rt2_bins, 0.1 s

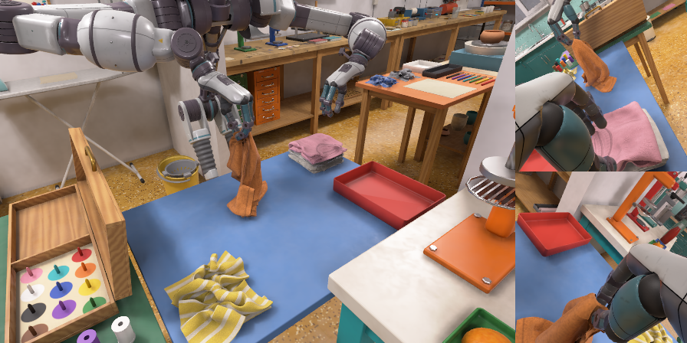R 586 -228 229, 7 0 -100, 91 41 6, 0, tips 23 51 151, 28 72 155, 6 68 153. L 525 198 176, -1 -14 -99, -17 98 -13, 44, tips 21 -26 153, 30 -90 155, 6 -91 155. Base. Camera 1302 -621 585, -73 46 -51, 55 83 -5

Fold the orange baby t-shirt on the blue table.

0 129 131 138 128 125 132 255 128 128 128 128 128 128 128 128 128 128 128 128 128 128 128 159 128 128 128 128 128 128 128 128 128 128 128 128
